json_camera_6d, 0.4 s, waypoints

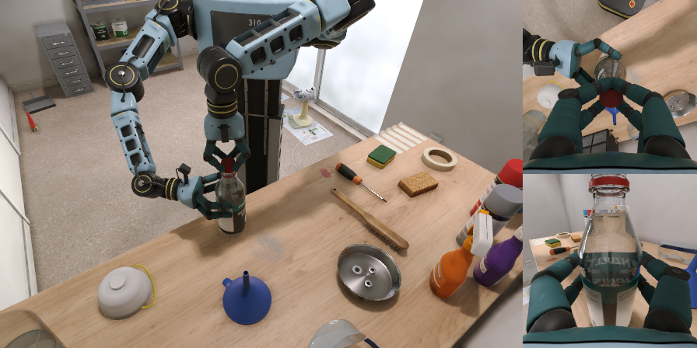R -80 60 773, 99 14 -7, -14 68 -72, 66, tips 19 -41 131, 19 41 131, -19 42 131, -19 -42 131. L -79 -28 692, -1 73 68, 99 -8 10, 0, tips 19 7 128, 19 -4 128, -19 -13 130, -19 16 130. Camera 701, 1 -73 -68
{"right": {"position": [-0.080, 0.060, 0.773], "rotation": [0.050, -0.725, -0.687, -0.145, 0.675, -0.723], "gripper": 0.066, "thumb": [0.019, -0.041, 0.131], "index": [0.019, 0.041, 0.131], "middle": [-0.019, 0.042, 0.131], "ring": [-0.019, -0.042, 0.131]}, "left": {"position": [-0.079, -0.028, 0.692], "rotation": [-0.125, -0.676, 0.726, 0.992, -0.078, 0.098], "gripper": 0.000, "thumb": [0.019, 0.007, 0.128], "index": [0.019, -0.004, 0.128], "middle": [-0.019, -0.013, 0.130], "ring": [-0.019, 0.016, 0.130]}}

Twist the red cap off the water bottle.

{"right": {"position": [-0.082, 0.059, 0.773], "rotation": [0.046, -0.726, -0.686, -0.145, 0.675, -0.723], "gripper": 0.052, "thumb": [0.019, -0.020, 0.128], "index": [0.019, 0.011, 0.125], "middle": [-0.019, 0.009, 0.124], "ring": [-0.019, -0.010, 0.125]}, "left": {"position": [-0.078, -0.027, 0.692], "rotation": [-0.183, -0.672, 0.718, 0.983, -0.117, 0.141], "gripper": 0.045, "thumb": [0.018, 0.033, 0.131], "index": [0.019, -0.033, 0.131], "middle": [-0.019, -0.033, 0.131], "ring": [-0.019, 0.033, 0.131]}}
